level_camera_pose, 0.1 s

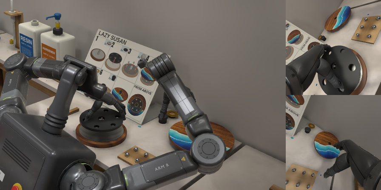R 159 705 1293, 0 100 0, 73 0 69, 96, tips 15 -12 123, 21 106 124, 4 106 125, -13 107 122, -28 104 102. L -81 826 1416, 0 100 1, -95 0 -31, 96, tips 16 26 116, 22 -118 118, 4 -117 119, -12 -113 119, -28 -109 99. Camera 890, 3 45 89, 100 -7 0
R540676573500600500573500569096t500500500i500500500m500500500r500500500l500500500 L480706604500600501405500469096t500500500i500500500m500500500r500500500l500500500

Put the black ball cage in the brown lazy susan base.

L479707604500600501405500469096t496492503i497520507m502508502r502508503
